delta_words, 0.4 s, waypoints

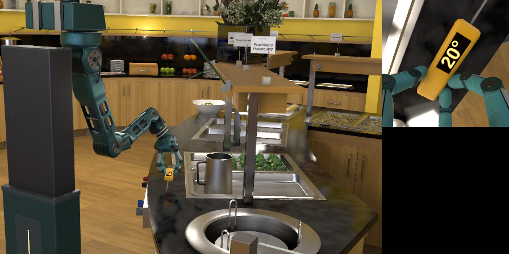R -90 608 1908, 0 100 0, -100 0 0, 26, tips 0 -38 153, 12 7 146, -11 7 146. Camera 1568, 1 21 98, 100 -3 0

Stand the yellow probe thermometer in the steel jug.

R right 69 up 107 away 25 tipaway 20 cw 11 tipright 10 close 15t500542481i478487483m521488484
